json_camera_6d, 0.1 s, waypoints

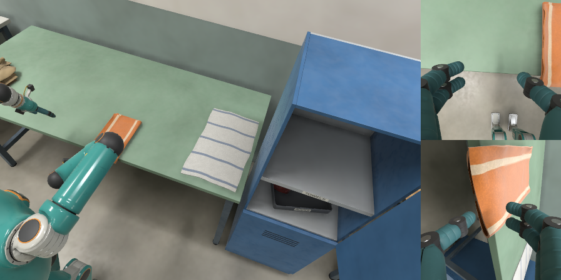R -530 88 1234, 24 -27 93, 34 -88 -35, 39, tips 0 -29 146, 12 28 147, -12 27 146. L -740 -122 1169, 6 20 98, 95 30 -12, 69, tips 0 44 146, 12 -42 146, -12 -43 146. Base. Camera 1911, 9 -61 -79
{"right": {"position": [-0.530, 0.088, 1.234], "rotation": [-0.911, -0.396, 0.119, 0.336, -0.876, -0.345], "gripper": 0.039, "thumb": [0.000, -0.029, 0.146], "index": [0.012, 0.028, 0.147], "middle": [-0.012, 0.027, 0.146]}, "left": {"position": [-0.740, -0.122, 1.169], "rotation": [0.321, -0.932, 0.167, 0.945, 0.305, -0.117], "gripper": 0.069, "thumb": [0.000, 0.044, 0.146], "index": [0.012, -0.042, 0.146], "middle": [-0.012, -0.043, 0.146]}, "base": [0.000, 0.000, 0.000]}

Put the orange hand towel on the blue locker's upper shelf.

{"right": {"position": [-0.536, 0.095, 1.241], "rotation": [-0.937, -0.321, 0.135, 0.256, -0.898, -0.358], "gripper": 0.040, "thumb": [0.000, -0.029, 0.145], "index": [0.012, 0.028, 0.147], "middle": [-0.012, 0.028, 0.147]}, "left": {"position": [-0.739, -0.122, 1.169], "rotation": [0.321, -0.932, 0.167, 0.945, 0.304, -0.118], "gripper": 0.070, "thumb": [0.000, 0.044, 0.146], "index": [0.012, -0.043, 0.146], "middle": [-0.012, -0.043, 0.146]}, "base": [0.001, 0.000, 0.000]}
